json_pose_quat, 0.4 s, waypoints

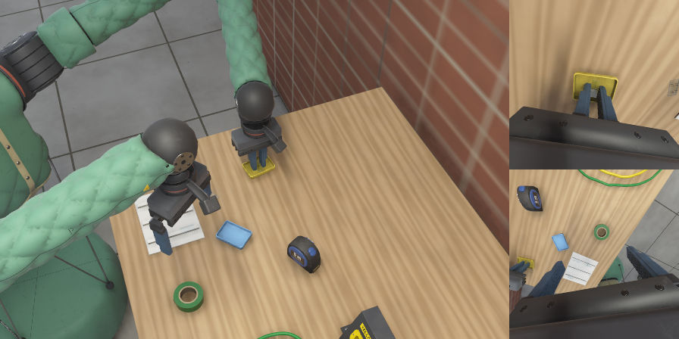R 751 8 246, 0 0 -100, 0 -100 0, 110. L 677 361 16, 0 0 -100, -56 -83 0, 13. Camera 1212 -433 1126, -37 53 -76, 85 53 -4
{"right": {"position": [0.751, 0.008, 0.246], "rotation": [0.001, 1.000, 0.000, -0.001], "gripper": 0.110}, "left": {"position": [0.677, 0.361, 0.016], "rotation": [0.001, 0.957, -0.291, -0.001], "gripper": 0.013}}

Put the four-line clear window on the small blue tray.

{"left": {"position": [0.677, 0.361, 0.021], "gripper": 0.028}}
